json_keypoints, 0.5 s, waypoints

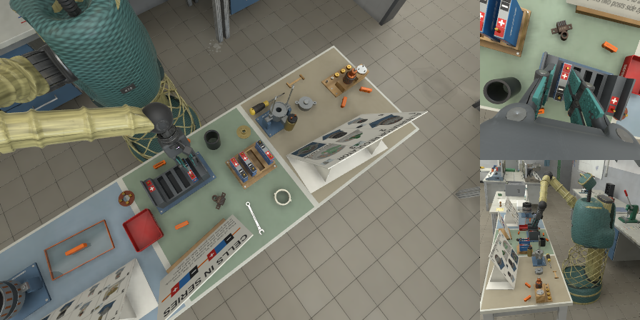R 615 47 161, 34 1 -94, 2 -100 0, 28. Base. Camera 920 66 960, -25 17 -95, 55 83 1
{"arm": {"points": [574.3, 46.2, 273.6, 614.8, 71.1, 160.8, 616.0, 23.3, 160.8]}, "base": [0.0, 0.0, 0.000]}

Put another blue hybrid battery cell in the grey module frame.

{"arm": {"points": [660.4, 184.0, 283.2, 700.1, 211.3, 170.3, 701.9, 159.4, 170.3]}, "base": [-0.1, 0.0, 0.000]}
